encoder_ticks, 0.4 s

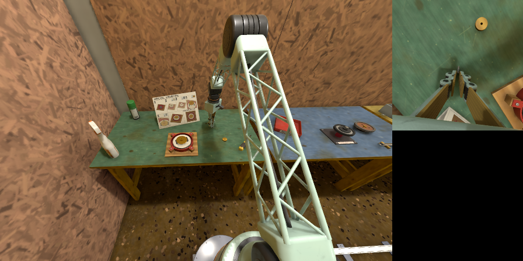R joints -2 56 85 -1 38 134, 928 30 43, 1 -1 -100, -74 67 -1, 10. Torso joints 220. Camera 62 206 794, 72 -4 -69, -5 -100 0
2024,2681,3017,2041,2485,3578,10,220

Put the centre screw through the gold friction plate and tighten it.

1979,2650,3015,1917,2550,3386,0,220
